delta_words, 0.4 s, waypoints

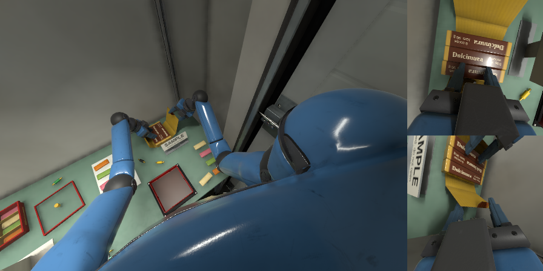R -163 628 537, -66 74 16, -68 -67 29, 61. L -312 715 467, 34 90 26, 60 0 -80, 47. Base. Camera 768, 0 85 53, 100 0 0

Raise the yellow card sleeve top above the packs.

R right 11 down 7 away 17 tipnear 1 ccw 1 tipright 2 L up 2 tipaway 0 open 1 B500500500
